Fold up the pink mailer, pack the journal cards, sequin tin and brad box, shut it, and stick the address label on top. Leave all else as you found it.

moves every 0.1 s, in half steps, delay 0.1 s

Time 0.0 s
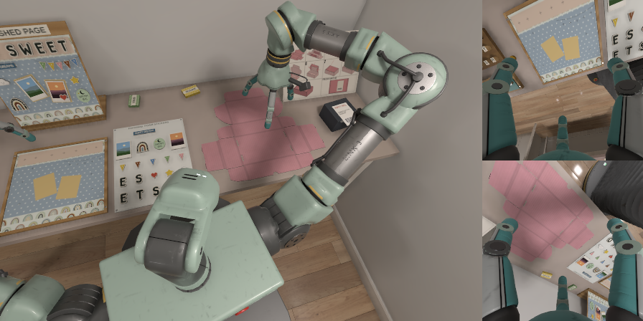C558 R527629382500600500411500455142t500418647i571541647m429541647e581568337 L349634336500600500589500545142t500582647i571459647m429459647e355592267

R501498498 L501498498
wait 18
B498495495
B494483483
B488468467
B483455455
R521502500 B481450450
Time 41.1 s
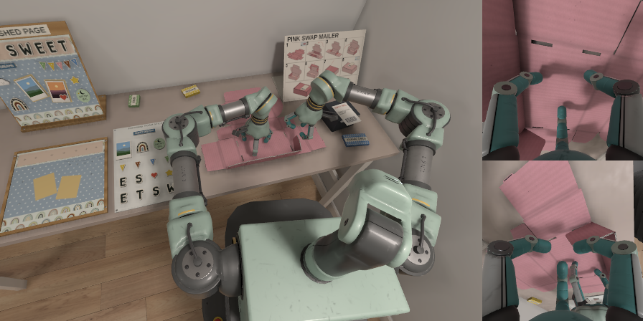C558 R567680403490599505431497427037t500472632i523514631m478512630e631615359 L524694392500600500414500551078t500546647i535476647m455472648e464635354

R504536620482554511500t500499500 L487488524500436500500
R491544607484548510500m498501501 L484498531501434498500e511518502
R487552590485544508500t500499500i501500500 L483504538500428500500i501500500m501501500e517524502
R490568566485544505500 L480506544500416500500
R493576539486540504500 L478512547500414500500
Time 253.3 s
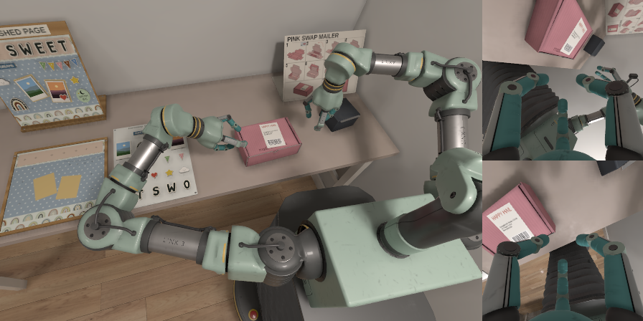C558 R575654391505600502576497435050t500467647i528516646m471517647e641594376 L505653365575561526500461592050t500533646i529483647m471484647e436632286

hold
hold
hold
hold
hold
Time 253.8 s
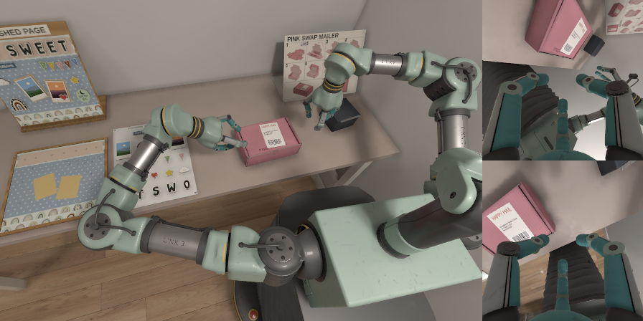C558 R575654391505600502576497435050t500467647i528516646m471517647e641594376 L505653365575561526500461592050t500533646i529483647m471484647e436632286

done
